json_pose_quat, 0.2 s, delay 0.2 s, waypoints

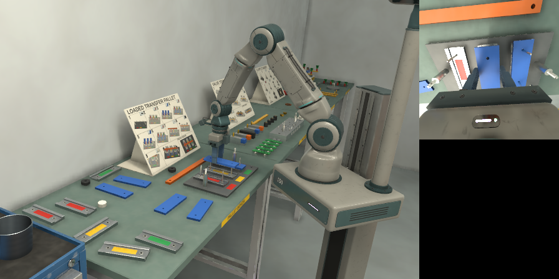R 291 -368 78, 0 0 -100, -77 -64 0, 47. Base. Camera 944 1000 691, -38 -86 -33, -92 39 7
{"arm": {"position": [0.291, -0.368, 0.078], "rotation": [0.001, -0.905, 0.425, 0.002], "gripper": 0.047}, "base": [0.000, 0.000, 0.000]}

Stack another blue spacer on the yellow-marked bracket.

{"arm": {"position": [0.291, -0.368, 0.067], "gripper": 0.037}}
